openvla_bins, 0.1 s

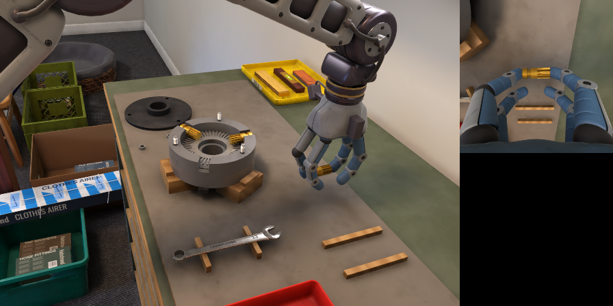R 168 36 702, -5 83 56, 93 -17 33, 40, tips 18 -28 146, 18 28 147, -18 21 146, -18 -23 146. Base. Camera 483, 4 -83 -56

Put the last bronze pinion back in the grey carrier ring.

122 118 121 128 121 123 52 128 128 128 128 128 128 128 128 128 128 128 128 128 128 128
